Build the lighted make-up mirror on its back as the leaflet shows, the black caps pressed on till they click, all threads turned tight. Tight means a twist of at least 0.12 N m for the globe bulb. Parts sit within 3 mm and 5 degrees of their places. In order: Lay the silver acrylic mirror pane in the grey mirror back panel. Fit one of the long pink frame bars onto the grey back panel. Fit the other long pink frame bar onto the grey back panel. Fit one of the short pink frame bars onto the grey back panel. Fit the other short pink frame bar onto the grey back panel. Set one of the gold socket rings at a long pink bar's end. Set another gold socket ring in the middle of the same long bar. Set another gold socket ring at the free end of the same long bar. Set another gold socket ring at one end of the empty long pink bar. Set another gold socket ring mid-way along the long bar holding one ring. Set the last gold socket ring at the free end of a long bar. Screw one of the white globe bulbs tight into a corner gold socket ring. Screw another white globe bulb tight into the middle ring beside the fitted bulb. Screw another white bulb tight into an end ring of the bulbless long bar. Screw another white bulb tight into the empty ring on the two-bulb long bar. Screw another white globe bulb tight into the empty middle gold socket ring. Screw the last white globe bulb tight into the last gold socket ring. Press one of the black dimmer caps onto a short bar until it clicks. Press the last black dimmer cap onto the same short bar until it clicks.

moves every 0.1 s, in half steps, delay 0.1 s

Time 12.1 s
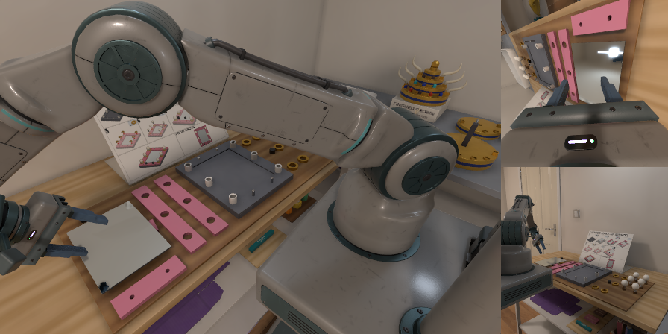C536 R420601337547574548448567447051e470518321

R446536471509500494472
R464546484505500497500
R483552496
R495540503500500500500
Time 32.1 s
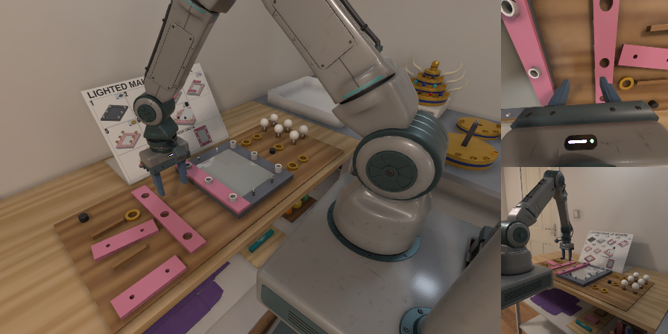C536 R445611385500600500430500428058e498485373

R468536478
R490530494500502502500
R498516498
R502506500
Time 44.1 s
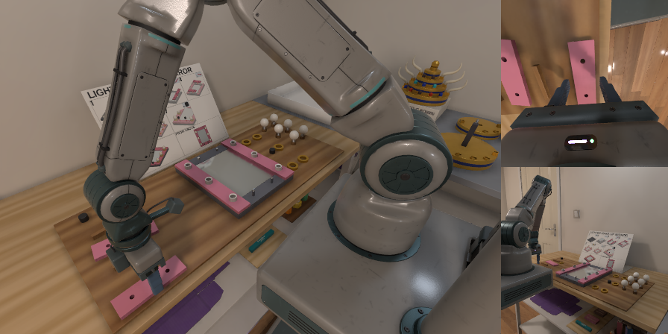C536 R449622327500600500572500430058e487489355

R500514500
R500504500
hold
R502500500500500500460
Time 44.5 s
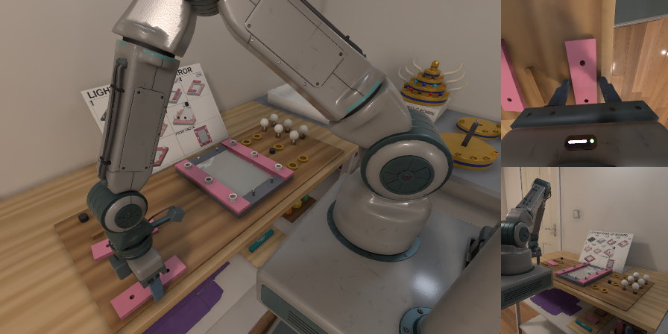C536 R449625327500600500572500430058e485491354

R500500500500500500460
R500500500500500500460
R500500500500500500490
R500500500500500500490
R500500500500500500490
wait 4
R502466502
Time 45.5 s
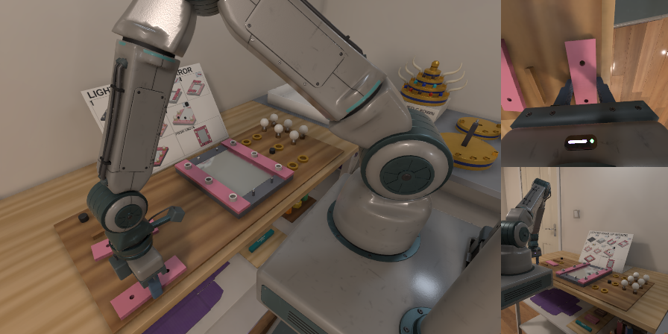C536 R449625327500600500572500430044e485491354

R505432505
R519414522
R536422543
R556450565
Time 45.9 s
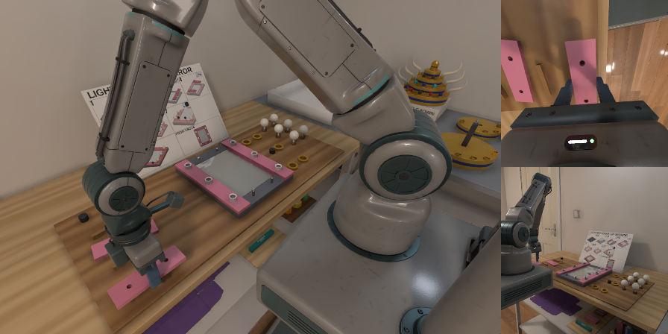C536 R452612330500600500572500430044e497480359

R569476581
R575496588
R574500590
R575500588
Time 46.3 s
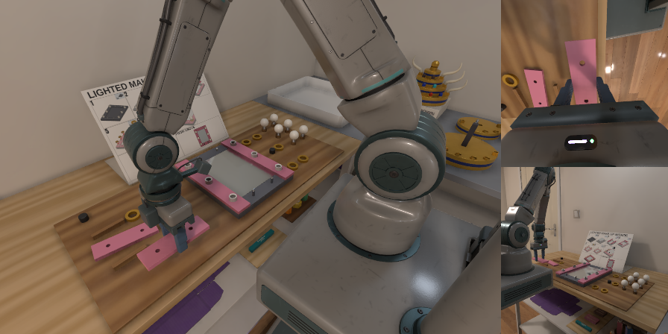C536 R463608343500600500572500430044e506474365

R575500588
R575500588
R575500588e560488538
R575500588e562490539
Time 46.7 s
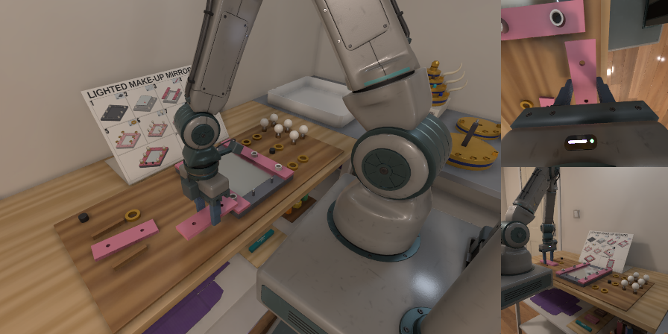C536 R481608363500600499572500430044e521470374

R575500588502502500500e562492537
R575500588e563492535
R575500588e565496533
R575500588
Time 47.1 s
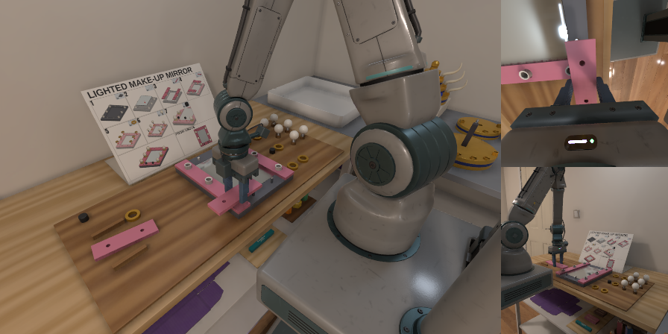C536 R496608381500600500571500430044e534468381

R572502584
R556514567
R539528547
R517528523
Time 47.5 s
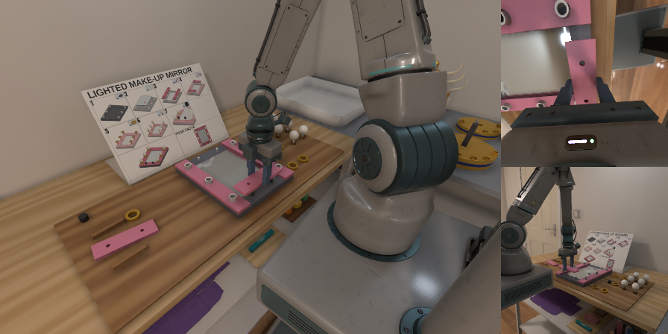C536 R509610396500600500571500430044e543470388

R506518509
hold
R498502500
hold
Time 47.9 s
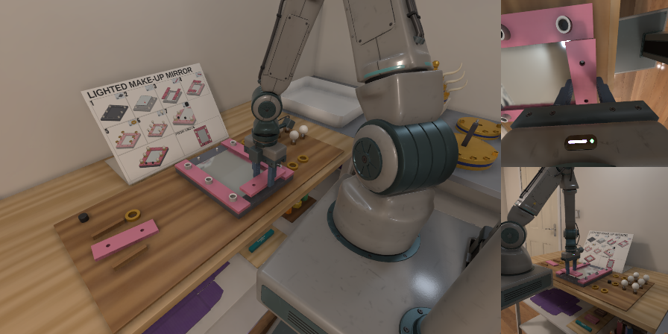C536 R511613398500600500571500430044e541472390

hold
R500500500
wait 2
R500504498
R502510498
R502512498500498500500
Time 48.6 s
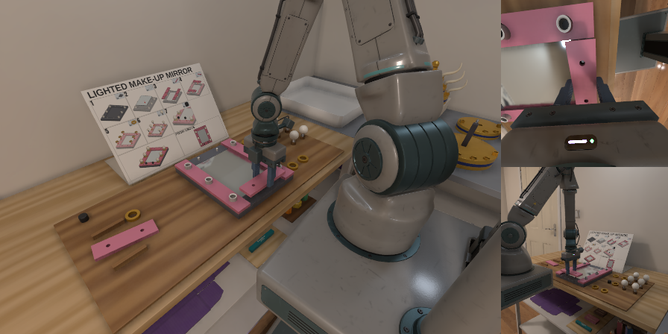C536 R511614398500600500571500430044e540472390

R500514500
R500520500
R498524500
R500520500
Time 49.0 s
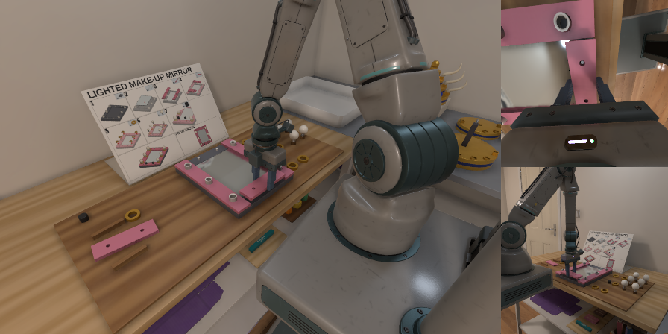C536 R511617398500600500572500430044e535475391

R500514500
R500508500
hold
hold
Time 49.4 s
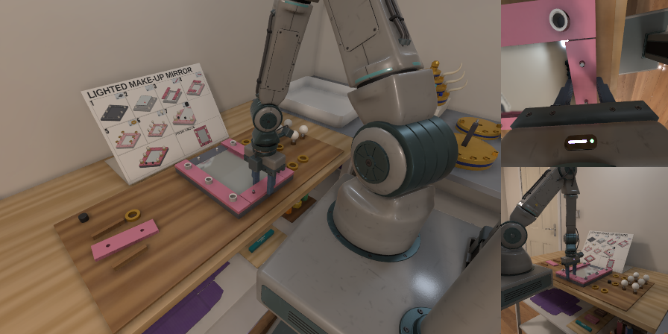C536 R511620398500600500572500430044e533476392

R500500500500500500512
hold
hold
R500500500
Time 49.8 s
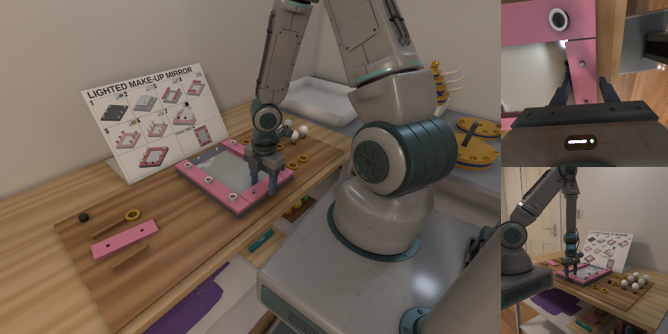C536 R511620398500600500572500430056e533476392

R500498500
R500484500
R500472500
R502476500
hold
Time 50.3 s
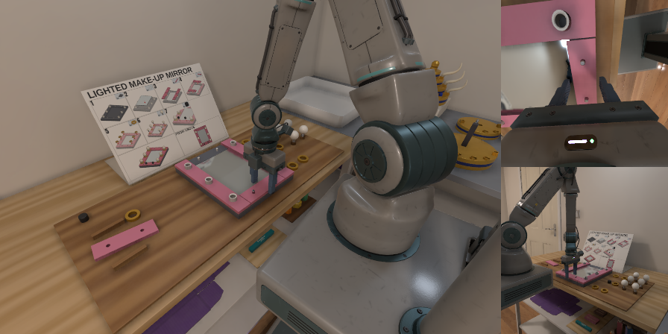C536 R511617398500600500572500430056e536474391

hold
hold
hold
R479480490500502500500
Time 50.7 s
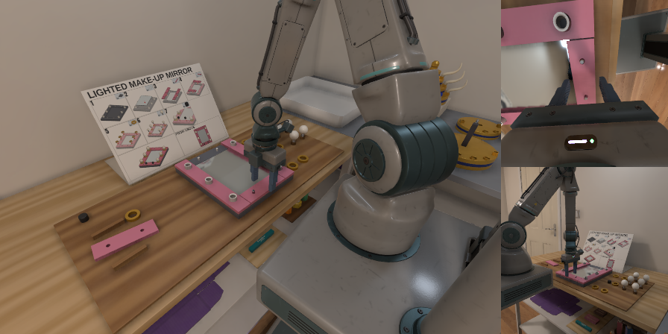C536 R511616398500600500572500430056e538473391

R456462479500504500500
R427466465500506502500
R408486455500506500500
R394500448500506500500
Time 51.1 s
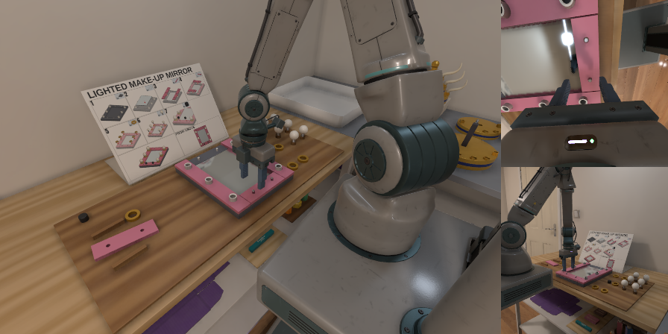C536 R498610392500600500569500428056e534472386

R392500446500506500500
R394500446500506500500
R394500448498506500500
R394500448498506500500e439528491
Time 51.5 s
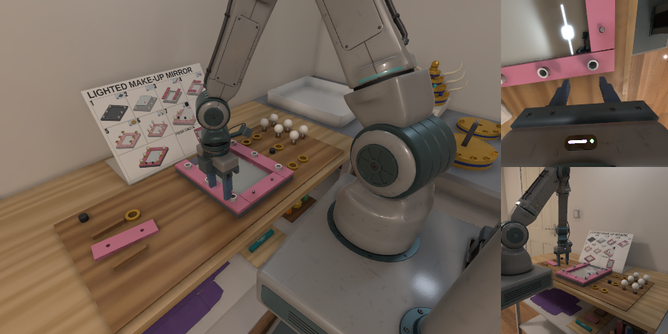C536 R479611382501600500566500425056e523474384

R394500448500506502500e438530489
R394500446500506502500
R394500446500506500503
R394498448500506500500
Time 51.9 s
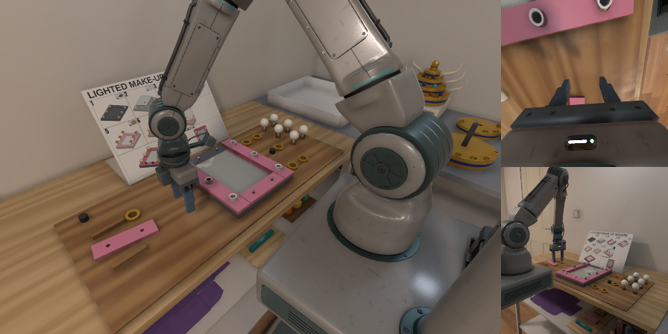C536 R454611371500600500562500422059e507482380

R394500448500506500500
R394500448498506502500
R398506449498506502500
R419522461500506502500
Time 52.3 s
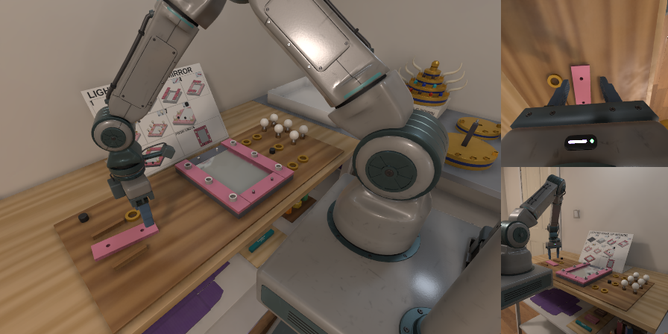C536 R433611360500600500559500419059e494491375

R445538473
R473536488500502500500
R491522498
hold
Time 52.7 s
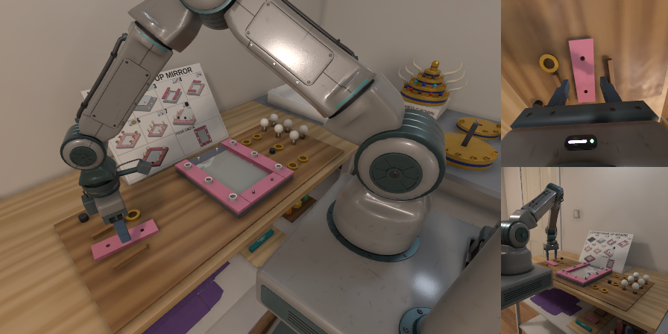C536 R425617357501600500557499418059e487497373

R500502502
hold
hold
R502500500
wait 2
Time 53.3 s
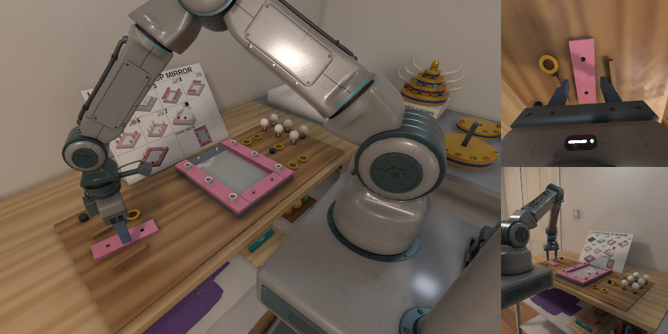C536 R426618357500600500557500418059e487498373

R500500500
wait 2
R500520500
R500538500
R500540498
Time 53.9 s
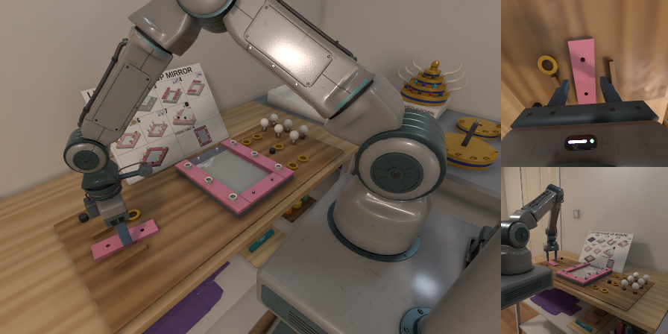C536 R426622357501600500557500418059e485500373

R498526500
R500512500
hold
hold
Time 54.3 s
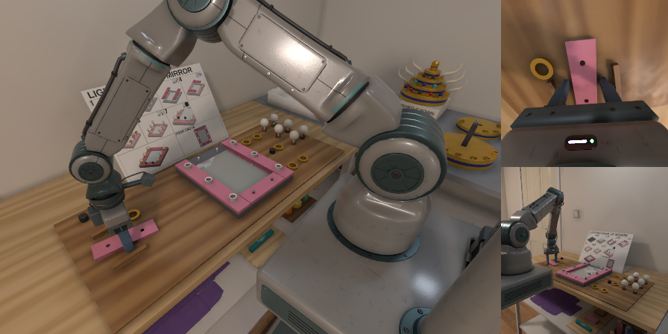C536 R425625357500600500557500418059e484502373

R500500500500500502460
R500500500500500502460
R500500500500500500460
R500500500500500500490
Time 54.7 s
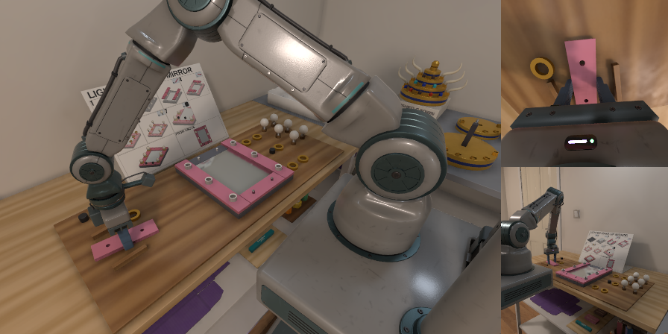C536 R425625357500600500557500418044e484502373

R500500500500500500490
R500500500500500500490
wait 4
R503466503
R504434509500498500500
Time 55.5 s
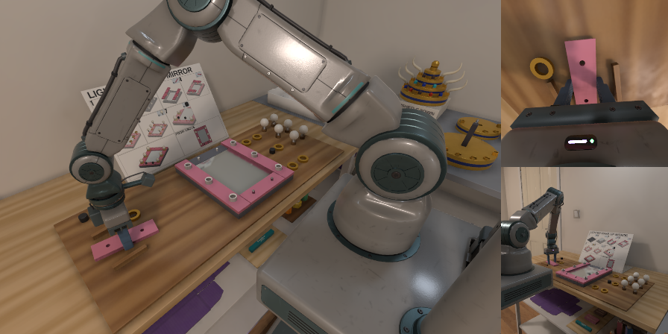C536 R425625357500600500557500418044e484502373

R516422535500496500500
R531438565500494500500
R543462589500494500500e555472553
R547484600500494500500
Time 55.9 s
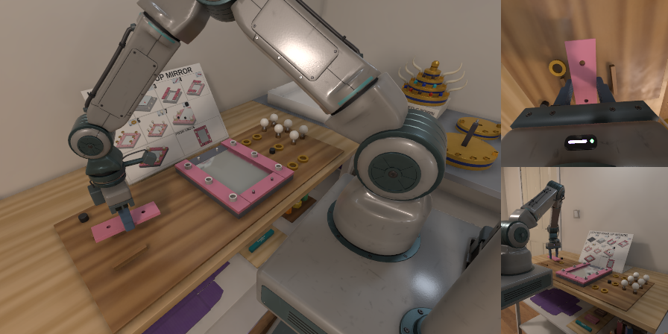C536 R429611365499600500560500420044e495492379

R548498604500494498500
R546502604500494500500
R546500604500496500500
R548500604500496500500
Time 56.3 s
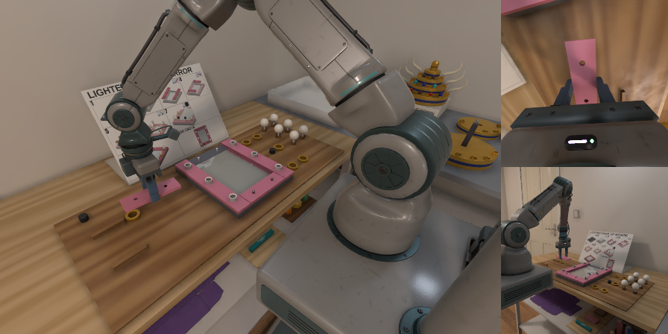C536 R439610386500600500563500422044e505491390

R548500604502494500500
R548500604502494500500
R548498604500494500500
R548500604500496500500
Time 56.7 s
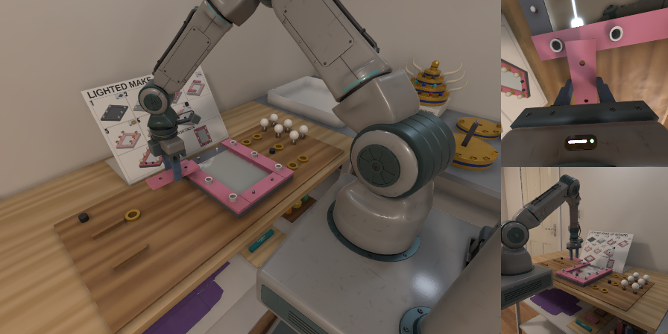C536 R449610407500600500566500425044e515492399

R548500604500496500500e549518546
R546500603502494500500e549520544
R548500604502494500500
R545502599500494500500
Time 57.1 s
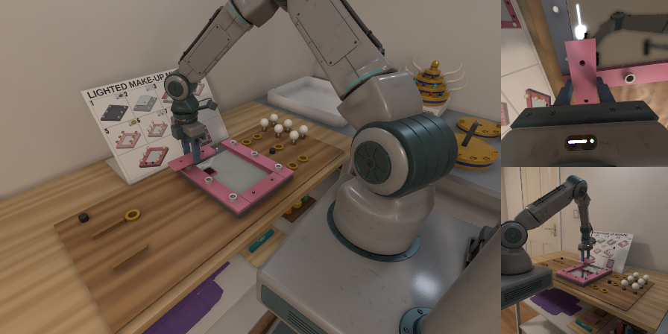C536 R459610428500600500569500427044e525496408

R536516578500496500500
R524528552
R512528524
R504516509
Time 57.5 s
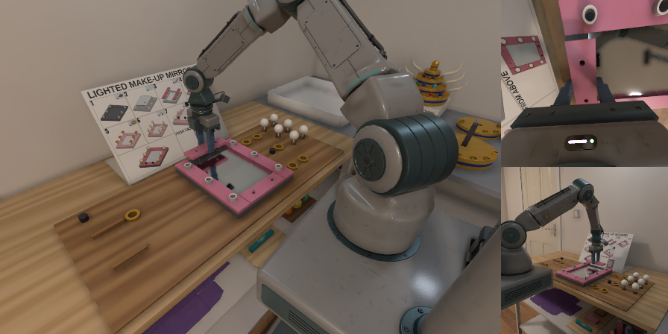C536 R466614442500600500570500429044e529501413

R500508502
R498504500500498500500
hold
hold
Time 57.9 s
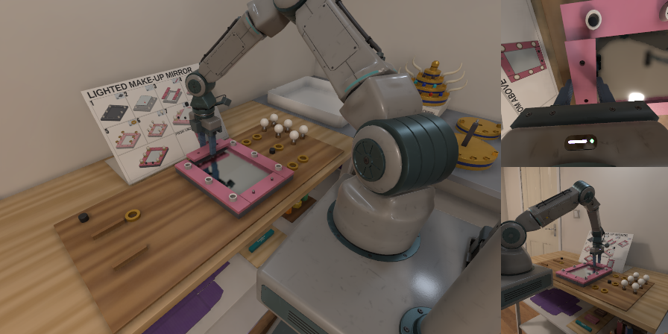C536 R466616443500600500571500430044e528502414

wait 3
R502502498
R500506498
R500510498
R500514500
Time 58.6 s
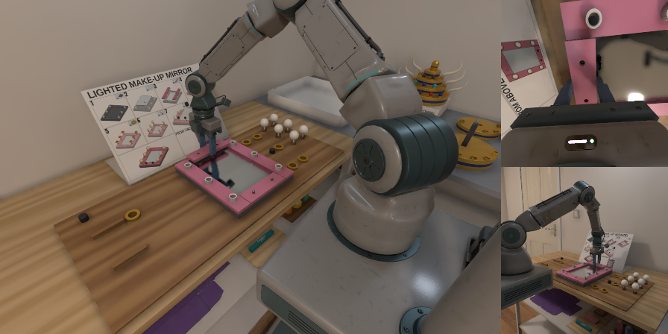C536 R466617443500600500571500430044e528503414

R500516500
R500516500
R500512500
hold
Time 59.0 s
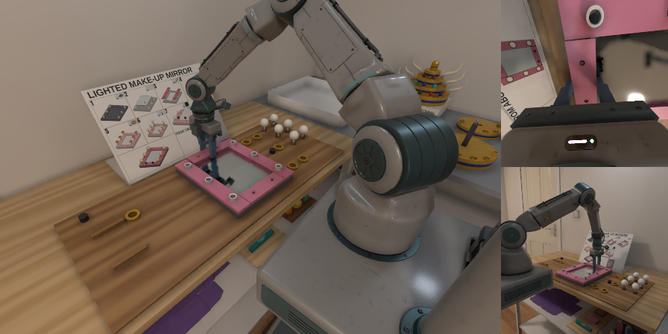C536 R466620443500600500571500430044e527504415

hold
R500500500500500500512
hold
hold
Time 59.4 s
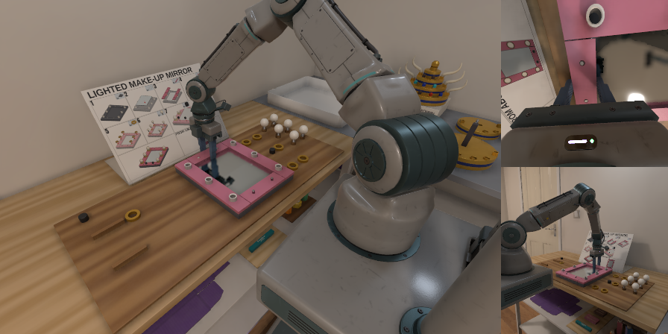C536 R466620443500600500571500430056e527504415

hold
R500498500
R500484500
R500472500
R500476500
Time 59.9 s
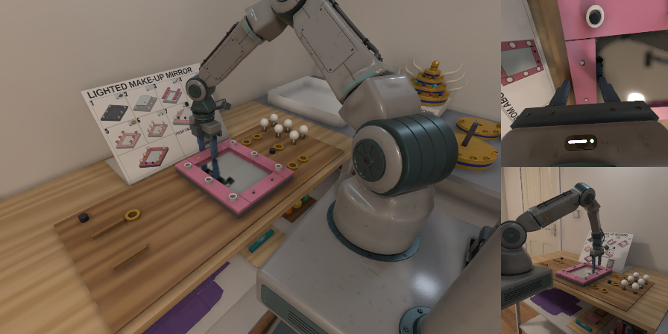C536 R466617443500600500571500430056e528503414

hold
hold
hold
hold
R520478506
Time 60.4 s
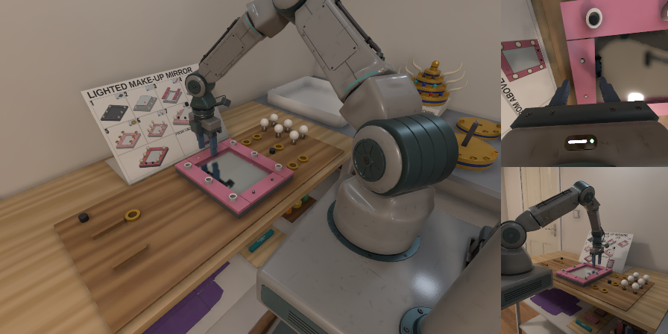C536 R466616443500600500571500430056e528502414

R541460511
R572464521500502500500
R592486528500502500500
R606500534
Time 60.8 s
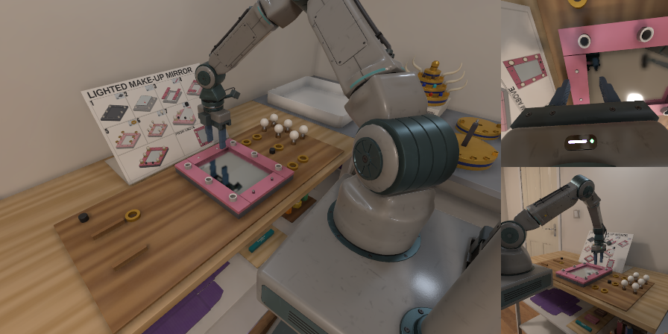C536 R476611445500600500571500429056e534497413

R608500533
R609500531
R607500531500502500497e574490502
R608500533
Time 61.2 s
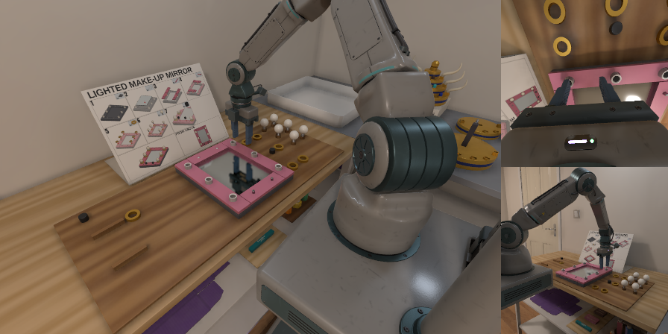C536 R498611452500600500570500429056e548493413

R608500533
R605500532
R601504531500502500500
R577518524
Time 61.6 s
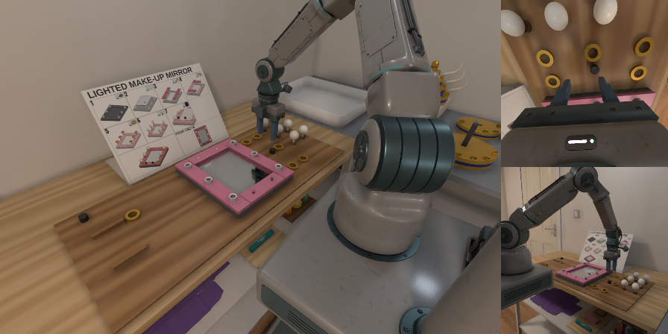C536 R522611459500600500570500428053e566491412

R551530515
R522528507
R509518502
R500508500
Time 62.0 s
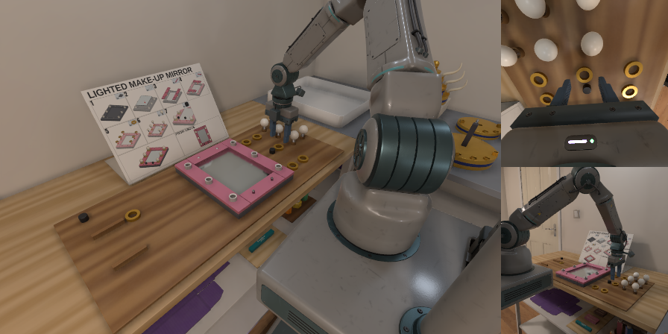C536 R529616461500600500569500428053e570494414

hold
hold
R500500500
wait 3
R500524500
R500548500500500498500
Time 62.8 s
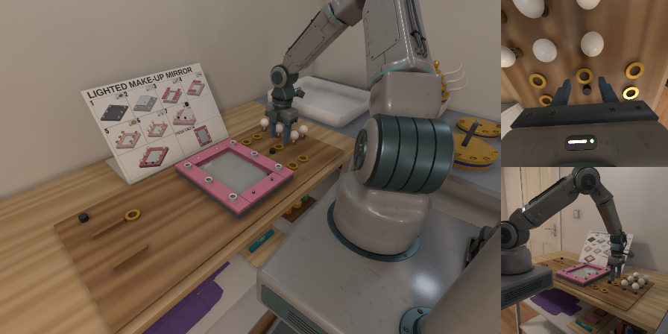C536 R529616461500600500569500428053e569495415

R500552500
R500536500
R502518498
hold
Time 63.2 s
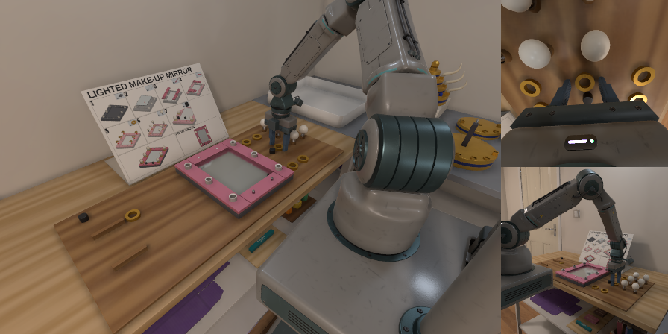C536 R529625461501600500569499428053e567500418

hold
R498502500500500500460
R498502500500500500460
R500502500500500500460
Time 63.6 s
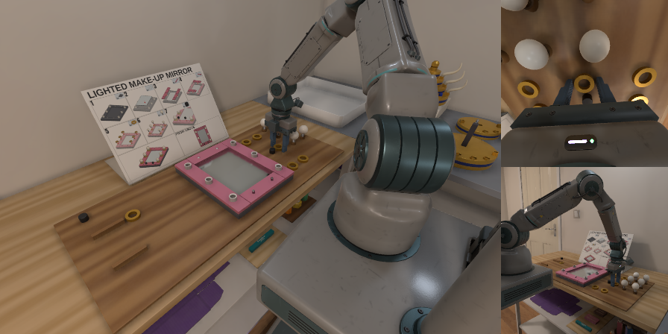C536 R529625461501600500569499428037e567500418

R500502500500500500490
R500502500500500500490
R500502500500500500490
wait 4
R500472500
R499440496
R497416478e519442459
R495418452500498502500
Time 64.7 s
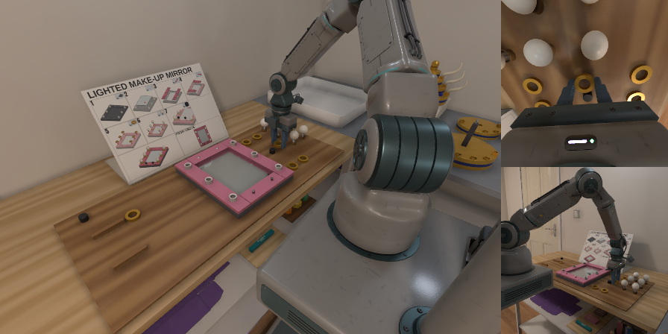C536 R528618461501600500569500428037e569493414

R493444424
R490474402
R488494392
R490500392498498498500
